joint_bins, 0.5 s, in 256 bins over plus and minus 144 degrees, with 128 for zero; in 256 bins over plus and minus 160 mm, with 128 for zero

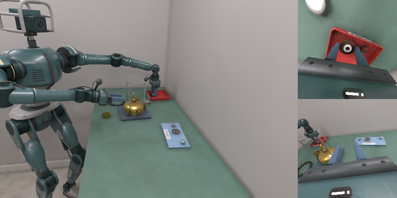R joints 89 25 -103 98 -3 -19 -85, 561 98 202, 58 79 -21, 81 -59 0, 40. L joints 87 54 -111 27 -69 78 -159, 493 629 39, 0 -1 -100, -77 64 0, 48. Torso joints 407. Base. Camera 1127 -662 590, -43 82 -38, 88 48 4

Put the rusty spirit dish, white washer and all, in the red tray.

128 128 128 128 128 128 128 92 125 126 129 124 129 127 126 88 128 128 128 128
